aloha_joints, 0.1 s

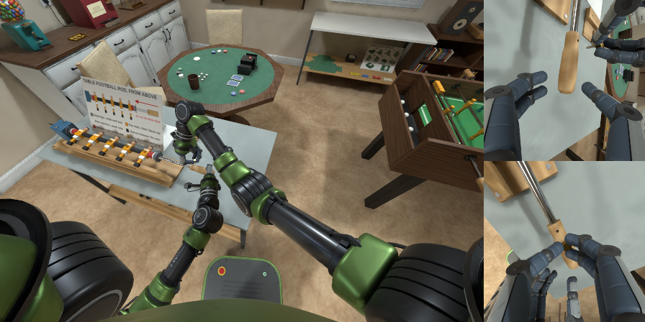R joints -42 50 60 37 -113 89, 525 243 926, 8 -3 -100, 83 -56 9, 1, tips 0 -10 145, 12 9 147, -12 8 147. L joints -30 -27 133 -66 -43 -137, 462 180 898, 69 31 -65, 71 -15 69, 48, tips 0 33 145, 12 -32 146, -12 -31 146. Torso joints 548. Base. Camera 105 8 1543, 57 3 -82, 6 -100 0
[-0.526, -0.473, 2.322, -1.159, -0.743, -2.390, 0.38, 0.000, 0.033, 0.145, 0.012, -0.032, 0.146, -0.012, -0.031, 0.146, -0.727, 0.872, 1.039, 0.653, -1.976, 1.557, 0.01, 0.000, -0.010, 0.145, 0.012, 0.009, 0.147, -0.012, 0.008, 0.147, 0.548, 0.000, 0.000, 0.000]

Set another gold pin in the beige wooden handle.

[-0.496, -0.452, 2.305, -1.096, -0.689, -2.471, 0.38, 0.000, 0.033, 0.145, 0.012, -0.032, 0.146, -0.012, -0.032, 0.146, -0.738, 0.901, 0.982, 0.658, -2.000, 1.507, 0.00, 0.000, -0.003, 0.142, 0.012, 0.002, 0.144, -0.012, 0.001, 0.144, 0.548, 0.000, 0.000, 0.000]
